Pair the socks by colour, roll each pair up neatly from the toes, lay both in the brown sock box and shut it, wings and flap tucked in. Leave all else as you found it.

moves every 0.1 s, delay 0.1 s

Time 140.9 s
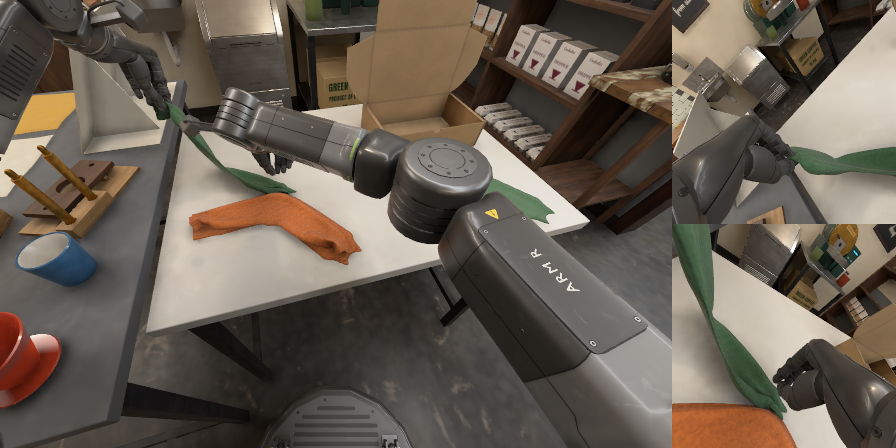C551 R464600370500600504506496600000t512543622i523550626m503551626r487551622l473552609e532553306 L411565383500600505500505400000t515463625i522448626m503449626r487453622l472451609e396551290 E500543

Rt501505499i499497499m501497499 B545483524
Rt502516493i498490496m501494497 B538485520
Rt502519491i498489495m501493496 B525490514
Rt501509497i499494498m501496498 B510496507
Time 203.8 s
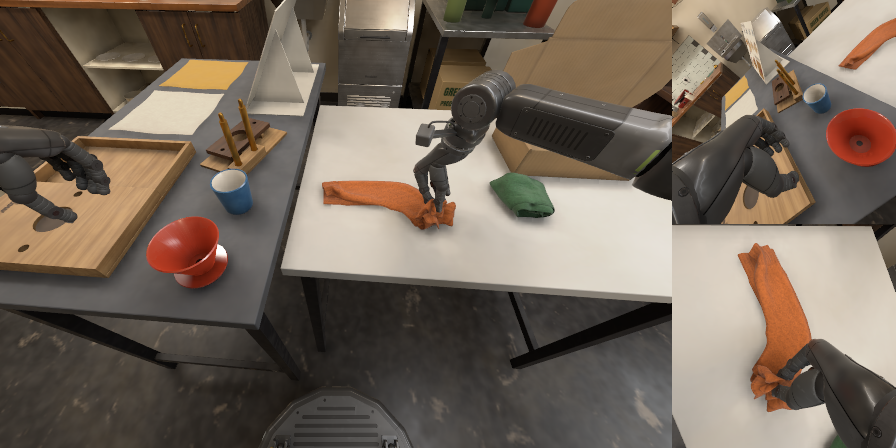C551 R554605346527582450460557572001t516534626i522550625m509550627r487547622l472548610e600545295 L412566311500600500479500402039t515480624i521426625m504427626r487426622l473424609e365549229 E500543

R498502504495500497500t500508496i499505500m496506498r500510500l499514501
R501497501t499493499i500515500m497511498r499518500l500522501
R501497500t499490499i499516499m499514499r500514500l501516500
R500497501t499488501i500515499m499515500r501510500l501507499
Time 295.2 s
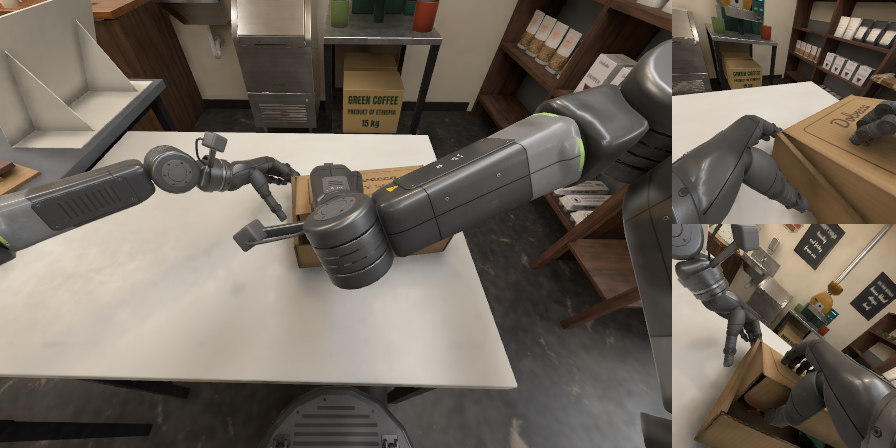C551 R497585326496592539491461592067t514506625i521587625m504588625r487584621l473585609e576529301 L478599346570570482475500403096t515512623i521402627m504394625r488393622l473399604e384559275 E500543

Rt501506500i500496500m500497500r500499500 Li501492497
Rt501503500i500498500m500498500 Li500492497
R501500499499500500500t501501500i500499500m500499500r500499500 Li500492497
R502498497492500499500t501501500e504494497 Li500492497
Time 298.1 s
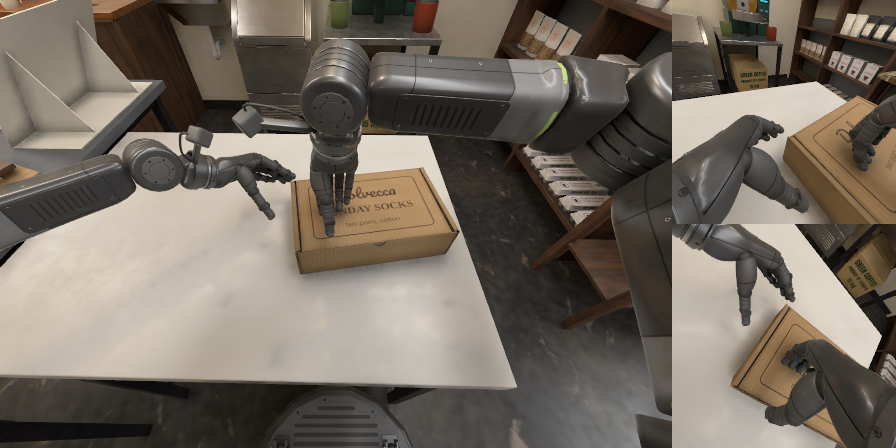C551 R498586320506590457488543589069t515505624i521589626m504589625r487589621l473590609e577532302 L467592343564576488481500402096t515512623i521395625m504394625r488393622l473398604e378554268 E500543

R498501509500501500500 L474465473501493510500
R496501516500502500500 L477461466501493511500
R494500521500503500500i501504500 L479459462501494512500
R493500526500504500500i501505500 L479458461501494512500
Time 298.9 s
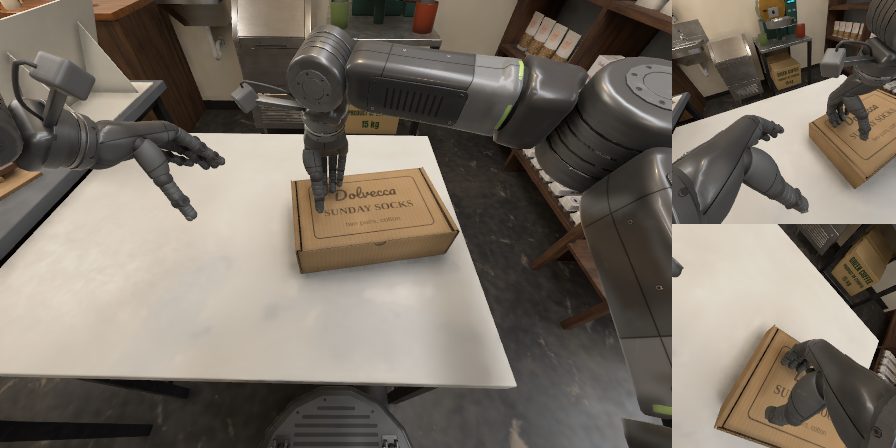C551 R493586336503590457494543590068t515505624i521587625m504589625r487589621l473590609e566535305 L450566320543591500498501400096t515512623i521395625m504394625r488393622l473398604e369544248 E500543

R492501530500504500500i500508499e476502502
R493501529500504500500e475500501 L501499500500500500500
R493501527500504500500i500509500m500501501
R493501524500504500500i500504500
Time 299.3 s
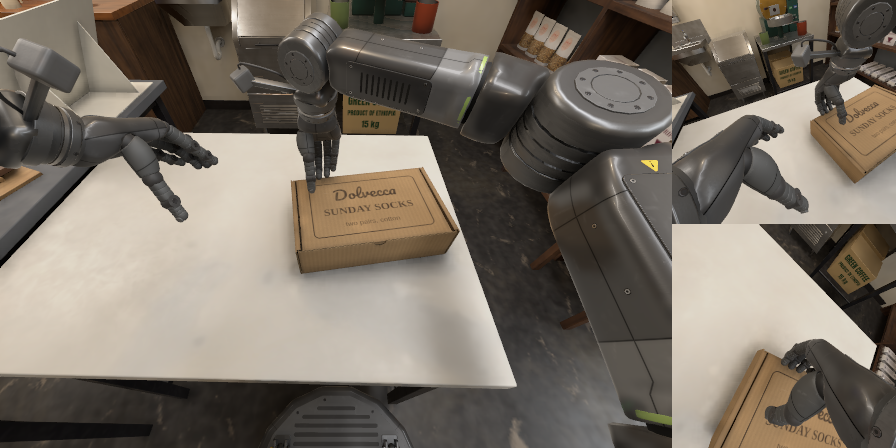C551 R490587348501590457499543590070t515505624i521592625m504588625r487589621l473590609e557535305 L450566319542591499498500400096t515512623i521395625m504394625r488393622l473398604e369544248 E500543

R494499520i500496501
R497498512501502500500
R500498505i500496500
hold
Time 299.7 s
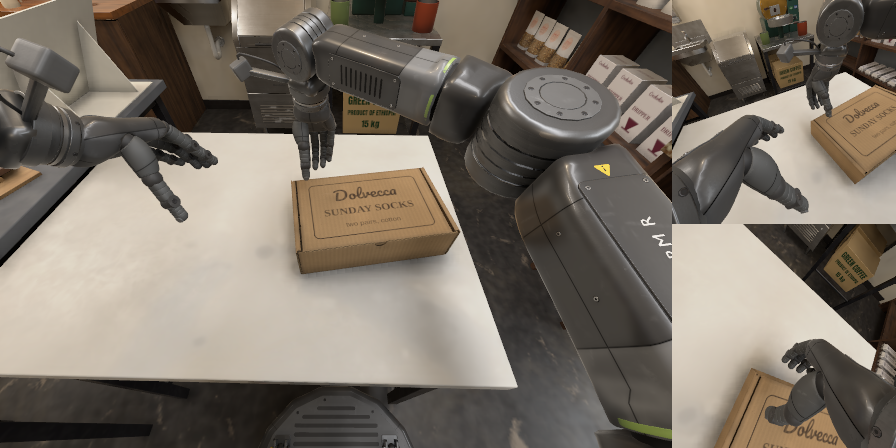C551 R487587355499590456502544590070t515505624i521590626m504589626r487589621l473590609e550537304 L450566319542591499498500400096t515512623i521395625m504394625r488393622l473398604e369544248 E500543

R501499499
hold
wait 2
L502499499
R502499499
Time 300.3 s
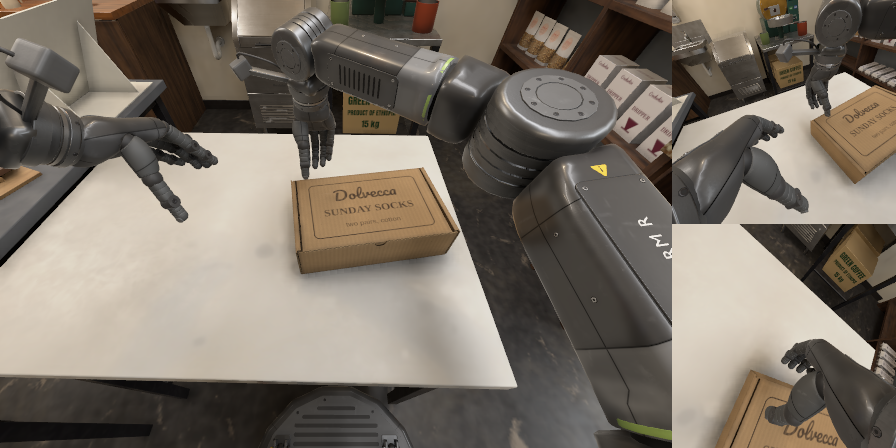C551 R487587355499590457502543590069t515505624i521589625m504589626r487589621l473590609e550537305 L450566319542591499498500400096t515512623i521395625m504394625r488393622l473398604e369544248 E500543

hold
hold
hold
R503483495501500500500t500497500i500502500m500502499r500503500l499503499
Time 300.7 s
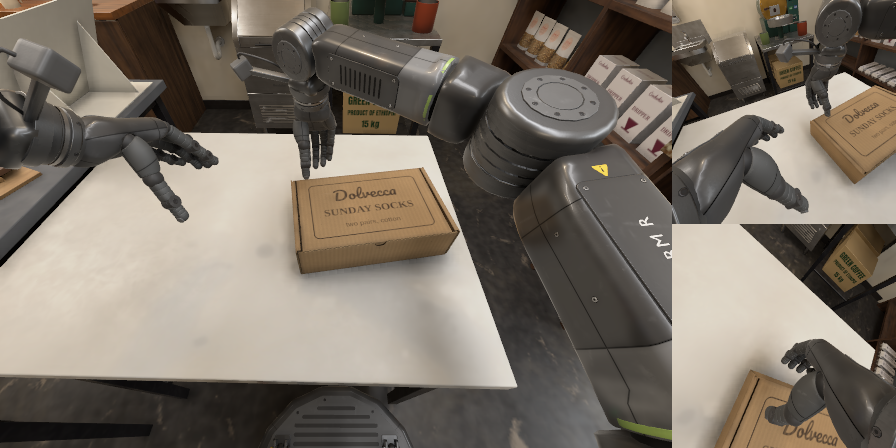C551 R488587355499590457502543590069t515505624i521589625m504589626r487589621l473590609e551537305 L450566319542591499498500400096t515512623i521395625m504394625r488393622l473398604e369544248 E500543

R506470491503500500500t500492500i500508500m500508499r500509500l499507497
R515472483507500500500t500487500i500513500m500513500r500510500l500507497
R524487476512501500500t500486499i500511500m500515501r500511500l500511495
R531496470515501500500m500510500e555486493
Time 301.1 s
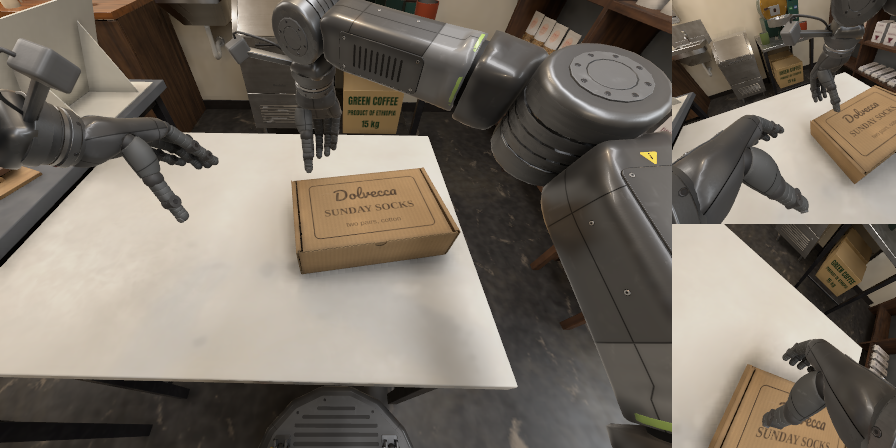C551 R493578350499594466503534594095t515492624i521602625m504602626r487600621l473596607e563531304 L450566319542591499498500400096t515512623i521395625m504394625r488393622l473398604e369544248 E500543

R535499466518501499500i500504499r500506500l499509496e555484488 Le500497499
R537502461519500499500r500505500e554485484
R539503458521500499500
R542505456522501499500 L501499499
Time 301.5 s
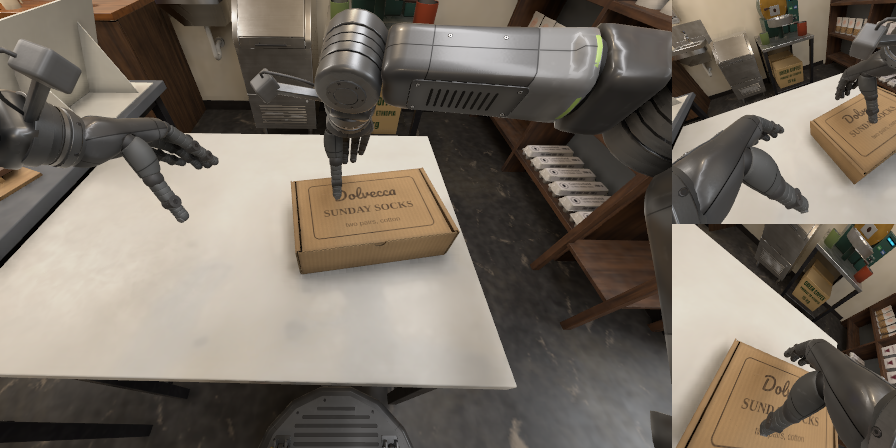C551 R507579337500600493504507600096t515488623i521605624m504606625r487607621l473603603e585525297 L450566319542591499498500400096t515512623i521395625m504394625r488393622l473398604e369544248 E500543

R542505457523501499500
R539508460522501498500
R530515469519500498500
R519522480516500498500
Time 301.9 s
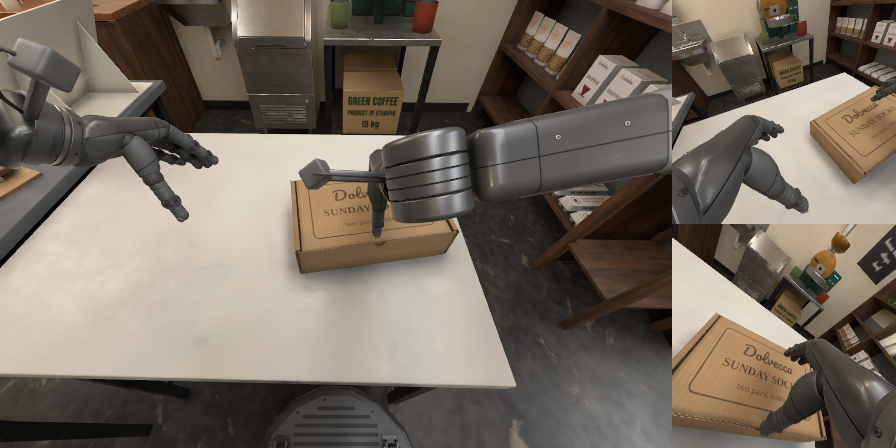C551 R522583323501597525505475597096t515488623i521606624m504606625r487607621l473603603e598525291 L450565319542591499498500400096t515512623i521395625m504394625r488393622l473398604e369544248 E500543

R508527492513500499500e494516509
R501526501510500499500
R497519509506500499500
R496509515503501500500
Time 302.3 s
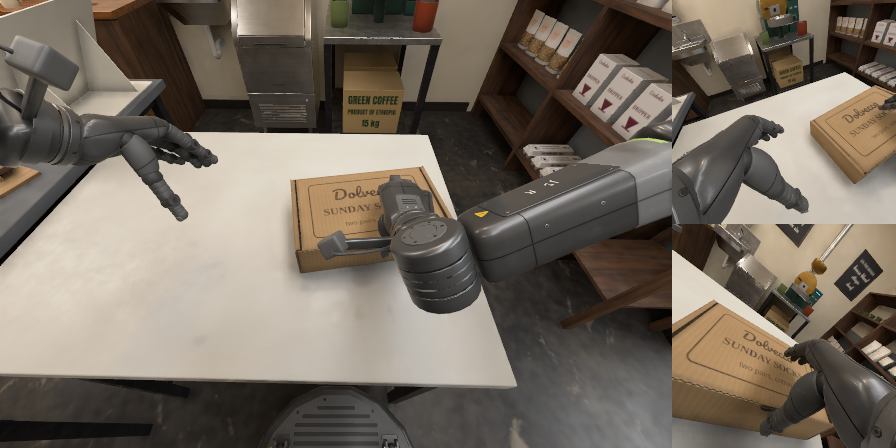C551 R524592323502592539505461592096t515488623i521606624m504606625r487607621l473603603e595531295 L450565319542591499498500400096t515512623i521395625m504394625r488393622l473398604e369543248 E500543

R494503519
R493500523500501500500e493499503
R491499526500501500500t501502501
R490499527500501500500
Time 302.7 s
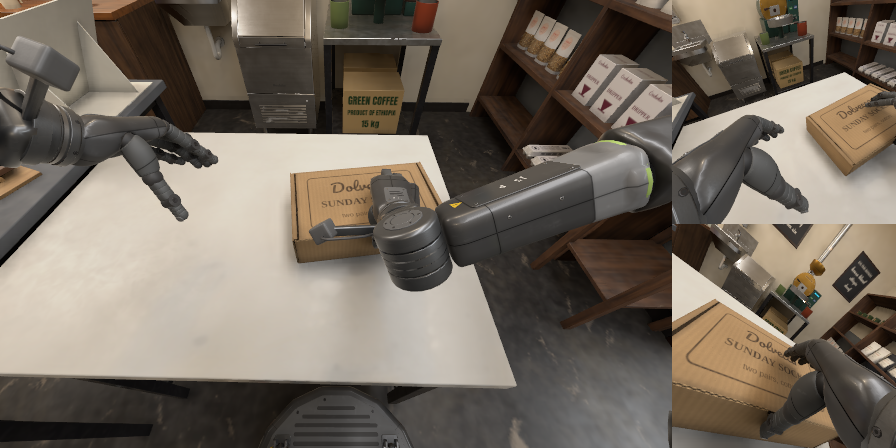C551 R521594333503592539506461592096t514487623i521606624m504606625r487607621l473603603e593532297 L450565320542591499498500400096t515512623i521395625m504394625r488393622l473398604e369543248 E500543

R490500526500501500500t501502501
R491499526
R491499525501501500500t501502501e488499505
R491498525501502501500
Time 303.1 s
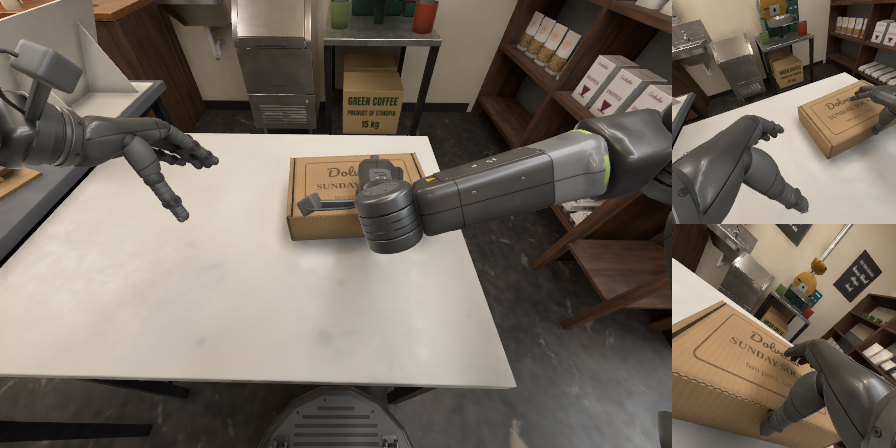C551 R516594345504592539508461592096t515487623i521606624m504606625r487607621l473603603e588533299 L450566319542591499498500400096t515512623i521395625m504394625r488393622l473398604e369543248 E500543

R490498525
R491499523
R493499519500501500500
R496498514
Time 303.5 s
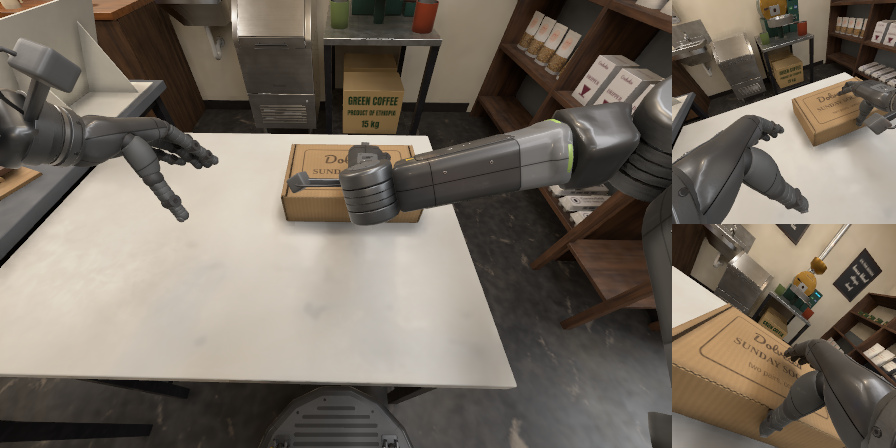C551 R513594353504592538509461592096t515488623i521606624m504606625r487607621l473603603e584534301 L450566319542591499498500400096t515512623i521395625m504394625r488393622l473398604e369543248 E500543

R498499507
R500499502
hold
hold
hold
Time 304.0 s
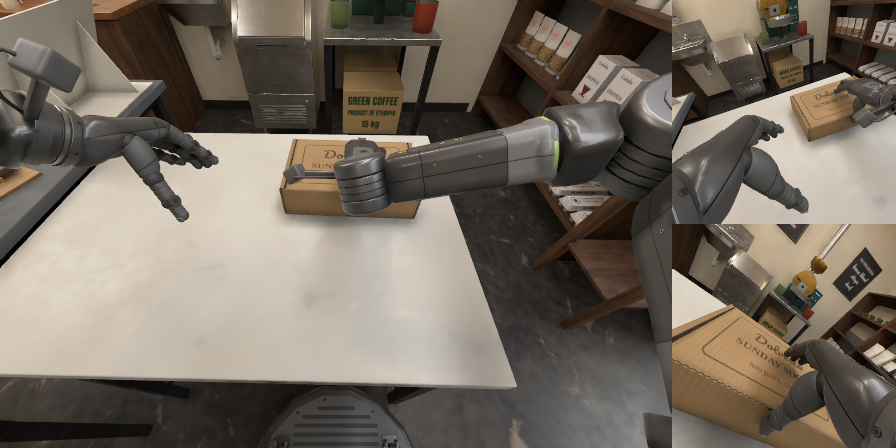C551 R512594355504592539509461592096t515488623i521606624m504606625r487607621l473603603e583535301 L450565319542591499498500400096t515512623i521395625m504394625r488393622l473398604e369543248 E500543

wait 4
R501489489e501492498
R503479479e506483494
R511472472497499500500
R520470470494499501500t500499500
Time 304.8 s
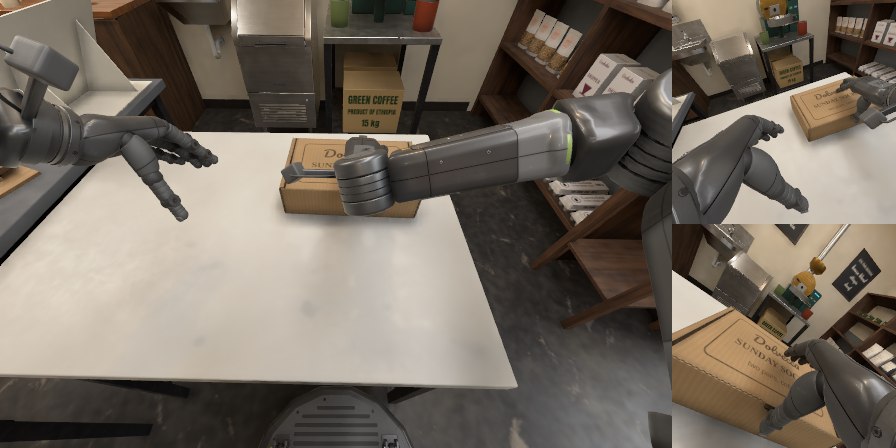C551 R513589350504592538509461592096t516489623i521606624m504606625r487607621l473603603e586530298 L450566319542591499498500400096t515512623i521395625m504394625r488393622l473398604e369543247 E500543

R529470468490499501500
R534468469489498501500
R537467468488498501500e541482467
R537467467488498501500e540484464
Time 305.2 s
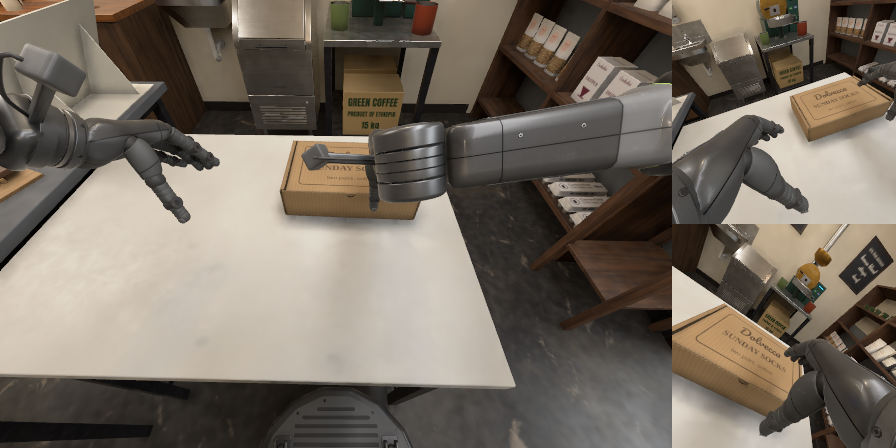C551 R524577338502596526508474596096t515488623i521606624m504606625r487607621l473603603e602523288 L450566320542591499498500400096t515512623i521395625m504394625r488393622l473398604e369544248 E500543

R537467466487498501500e540489462
R534469468488498501500e534493464
R523479478492498500500
hold
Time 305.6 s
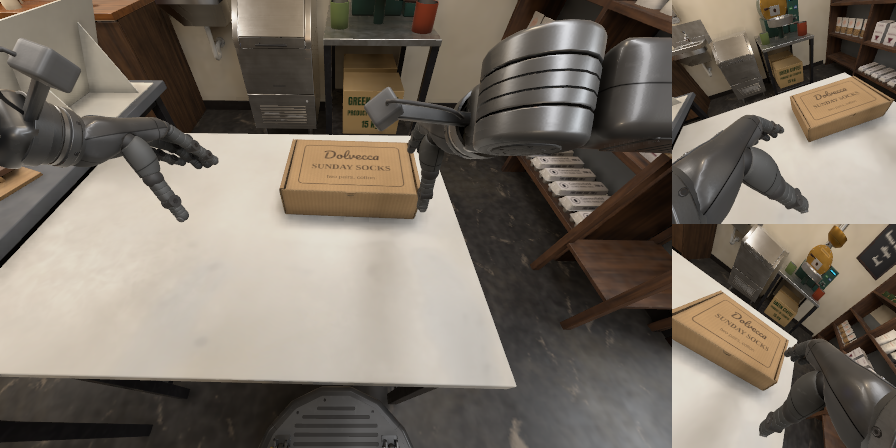C551 R538564324500599510506490599096t515488623i521606624m504606625r487607621l473603603e615519275 L450565319542591499498500400096t515512623i521395625m504394625r488393622l473398604e368544248 E500543

hold
hold
hold
R501499499
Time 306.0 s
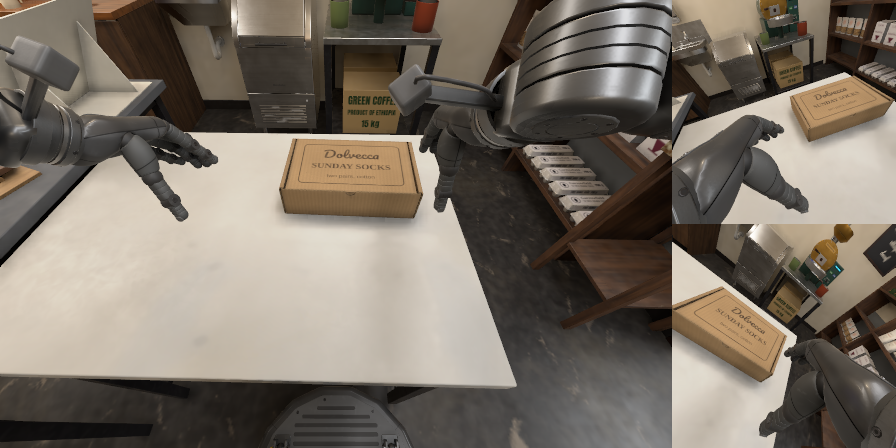C551 R539563323500600509505491599096t515488623i521606624m504606625r487607621l473603603e615519274 L450565319542591499498500400096t515512623i521395625m504394625r488393622l473398604e369543248 E500543

hold
R501499499
hold
hold
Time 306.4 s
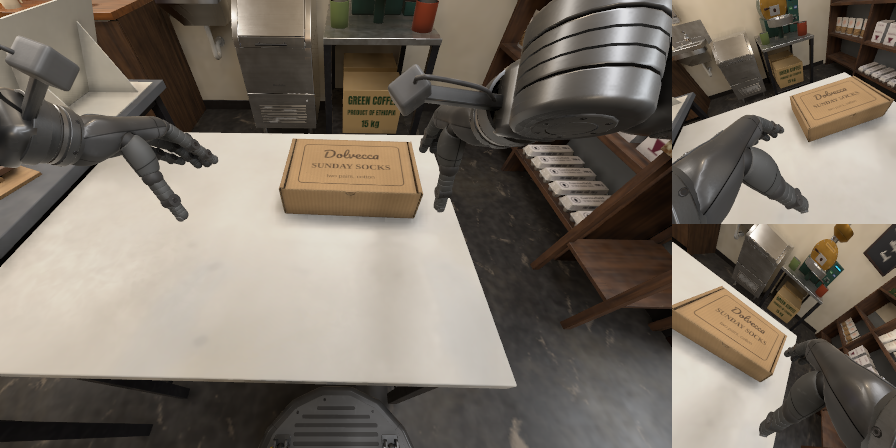C551 R539563323500600509505491599096t515488623i521606624m504606625r487607621l473603603e615519274 L450565319542591499498500400096t515512623i521395625m504394625r488393622l473398604e369543248 E500543

hold
hold
hold
hold
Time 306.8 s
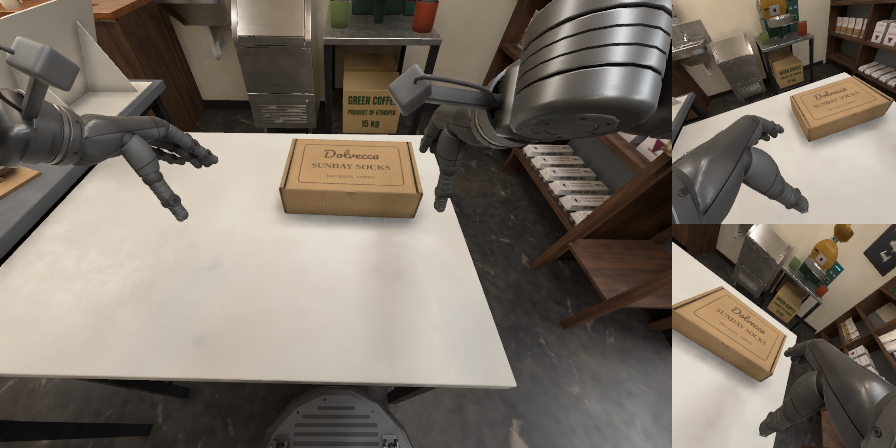C551 R539563323500600509505491599096t515488623i521606624m504606625r487607621l473603603e615519274 L450565319542591499498500400096t515512623i521395625m504394625r488393622l473398604e369543248 E500543

done
